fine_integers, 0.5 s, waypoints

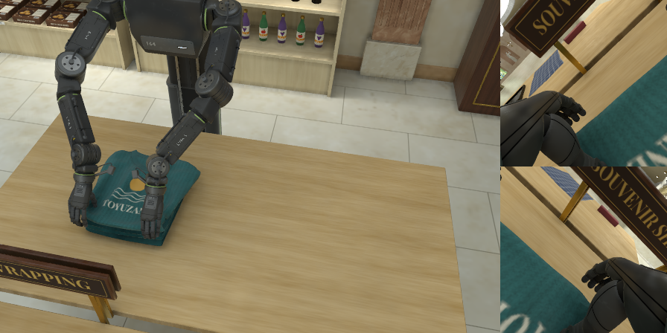R 687 -110 885, 0 0 -100, 100 1 0, 67, tips 12 -1 104, 18 79 105, 3 79 105, -10 79 103, -23 80 90. L 687 98 883, 0 1 -100, -100 -1 0, 67, tips 12 0 104, 18 -79 106, 3 -79 105, -11 -79 102, -23 -79 90. Base. Camera 1501 567 2055, -69 -13 -71, -20 98 1
68736,-11027,88460,-22136,-22289,28,6745,1241,-100,10400,1758,7921,10518,322,7888,10494,-1048,7919,10255,-2345,8023,8974,68660,9793,88317,-22292,22097,112,6700,1224,26,10434,1806,-7948,10574,297,-7919,10547,-1061,-7947,10221,-2268,-7889,9022,0,0,0

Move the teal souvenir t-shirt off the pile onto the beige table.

68776,-11031,88092,-22146,-22290,28,6762,1245,-111,10399,1753,7937,10516,326,7903,10495,-1044,7935,10253,-2318,8016,8956,68676,9791,88015,-22291,22093,106,6707,1233,34,10432,1801,-7944,10576,301,-7936,10548,-1057,-7963,10220,-2291,-8026,8962,1,2,0
